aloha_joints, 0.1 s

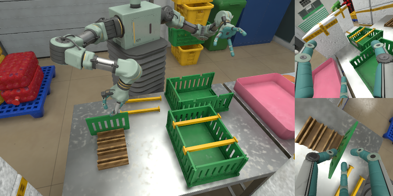R joints 105 56 -116 112 -138 127 33, 404 -407 173, -19 -43 -88, -92 40 0, 39, tips 0 -28 146, 24 14 146, -24 14 147. L joints 26 58 3 122 -114 68 -113, 521 284 358, 73 -62 -29, -64 -77 2, 142, tips 0 82 147, 71 -41 147, -71 -41 147. Torso joints 385. Base. Camera 986 -613 776, -60 44 -67, 59 81 -1
[0.455, 1.006, 0.052, 2.131, -1.992, 1.191, -1.967, 1.00, 0.000, 0.082, 0.147, 0.071, -0.041, 0.147, -0.071, -0.041, 0.147, 1.836, 0.981, -2.025, 1.959, -2.415, 2.216, 0.567, 0.28, 0.000, -0.028, 0.146, 0.024, 0.014, 0.146, -0.024, 0.014, 0.147, 0.385, 0.000, 0.000, 0.000]

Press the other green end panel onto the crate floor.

[0.455, 1.006, 0.051, 2.132, -1.992, 1.191, -1.967, 1.00, 0.000, 0.082, 0.147, 0.071, -0.041, 0.147, -0.071, -0.041, 0.147, 1.807, 0.998, -2.028, 1.960, -2.429, 2.188, 0.578, 0.21, 0.000, -0.023, 0.146, 0.020, 0.011, 0.146, -0.020, 0.011, 0.147, 0.385, 0.000, 0.000, 0.000]
